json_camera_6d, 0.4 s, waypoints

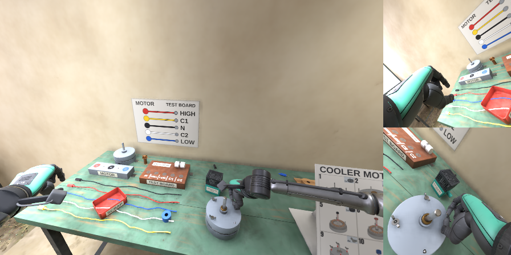R 167 303 548, -4 94 35, -4 -35 94, 1, tips 18 34 106, 19 56 107, 6 44 64, -10 42 57, -22 41 52. L -422 182 441, -20 56 80, 28 82 -51, 9, tips 15 -29 125, 15 -63 125, 6 -44 74, -10 -40 66, -21 -39 60. Base. Camera 1367, 1 -93 -37
{"right": {"position": [0.167, 0.303, 0.548], "rotation": [-0.998, -0.019, -0.053, -0.043, -0.351, 0.936], "gripper": 0.001, "thumb": [0.018, 0.034, 0.106], "index": [0.019, 0.056, 0.107], "middle": [0.006, 0.044, 0.064], "ring": [-0.010, 0.042, 0.057], "little": [-0.022, 0.041, 0.052]}, "left": {"position": [-0.422, 0.182, 0.441], "rotation": [0.939, -0.122, 0.321, 0.279, 0.816, -0.506], "gripper": 0.009, "thumb": [0.015, -0.029, 0.125], "index": [0.015, -0.063, 0.125], "middle": [0.006, -0.044, 0.074], "ring": [-0.010, -0.040, 0.066], "little": [-0.021, -0.039, 0.060]}, "base": [0.000, 0.000, 0.000]}

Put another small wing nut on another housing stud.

{"right": {"position": [0.166, 0.303, 0.545], "rotation": [-0.998, -0.019, -0.052, -0.042, -0.351, 0.935], "gripper": 0.000, "thumb": [0.017, 0.038, 0.105], "index": [0.019, 0.053, 0.105], "middle": [0.006, 0.045, 0.064], "ring": [-0.011, 0.043, 0.057], "little": [-0.021, 0.040, 0.053]}, "left": {"position": [-0.422, 0.182, 0.441], "rotation": [0.939, -0.122, 0.321, 0.279, 0.816, -0.506], "gripper": 0.009, "thumb": [0.015, -0.029, 0.125], "index": [0.015, -0.063, 0.125], "middle": [0.006, -0.043, 0.074], "ring": [-0.010, -0.040, 0.066], "little": [-0.021, -0.039, 0.060]}, "base": [0.000, 0.000, 0.000]}
